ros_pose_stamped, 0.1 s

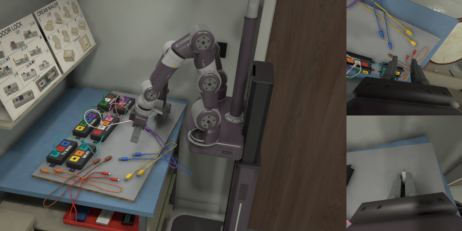R 322 -270 33, 4 -79 -61, -100 -5 -1, 11. L 331 263 203, 24 2 -97, -10 99 -1, 36. Base. Camera -19 1512 1074, 14 -85 -51, -98 -19 6
right_pose: {position: {x: 0.3224, y: -0.2696, z: 0.0335}, orientation: {x: 0.648, y: -0.621, z: 0.321, w: 0.302}}
right_gripper: {position: 0.0115}
left_pose: {position: {x: 0.3308, y: 0.2634, z: 0.2029}, orientation: {x: -0.051, y: 0.991, z: 0.002, w: 0.121}}
left_gripper: {position: 0.0365}
base: {forward: 0.0000, left: 0.0000, turn_left: 0.000}

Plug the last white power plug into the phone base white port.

right_pose: {position: {x: 0.3220, y: -0.2692, z: 0.0419}, orientation: {x: 0.648, y: -0.623, z: 0.321, w: 0.299}}
right_gripper: {position: 0.0082}
left_pose: {position: {x: 0.3307, y: 0.2632, z: 0.2030}, orientation: {x: -0.051, y: 0.991, z: 0.003, w: 0.121}}
base: {forward: 0.0001, left: 0.0000, turn_left: 0.000}
